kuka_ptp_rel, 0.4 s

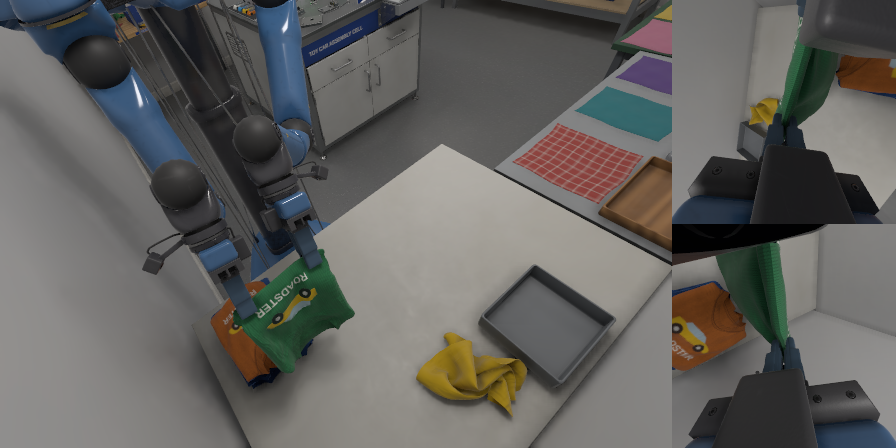R joints 1 28 117 -8 -110 -97, 622 -254 310, 57 -14 -81, 82 5 57, 7. L joints -36 39 95 -13 -100 -60, 622 -116 309, 57 -14 -81, -82 -5 -57, 8. Torso joints 691. Base. Camera 943 -209 796, -56 28 -78, 61 78 -16

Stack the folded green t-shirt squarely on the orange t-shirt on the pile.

R: PTP_REL {A1 6.68, A2 -0.11, A3 0.22, A4 3.07, A5 0.16, A6 -4.60}
R: GRIP(4.5)
L: PTP_REL {A1 -4.49, A2 3.21, A3 -6.58, A4 -1.48, A5 2.85, A6 4.28}
L: GRIP(5.8)
